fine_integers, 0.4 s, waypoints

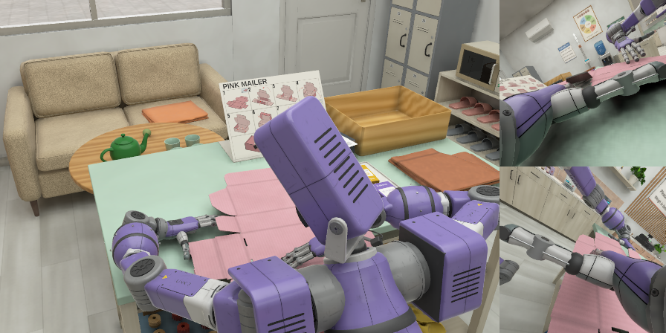R 374 -92 796, 4 11 -99, 26 96 11, 96, tips 122 1 31, 27 141 99, 3 149 106, -22 141 102. L 621 160 781, -8 -48 -87, -15 87 -47, 96, tips 121 2 33, 26 -141 99, 4 -151 105, -17 -143 99. Base. Camera -485 450 1679, 81 -32 -48, -37 -93 -1
37379,-9165,79556,4069,30888,1766,9600,12175,73,3124,2652,14103,9899,327,14936,10597,-2221,14102,10185,62104,16035,78090,1897,-29243,7498,9600,12107,187,3347,2616,-14150,9923,394,-15082,10497,-1706,-14311,9949,0,0,0

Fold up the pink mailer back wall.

40965,-6454,82220,7723,30107,1638,9600,12240,75,3184,2647,14101,9904,405,15073,10460,-1657,14364,9861,62146,16101,78042,2038,-29321,7424,9600,12169,-197,3042,2588,-14121,9952,381,-15018,10509,-1720,-14296,9925,-11,-7,-2
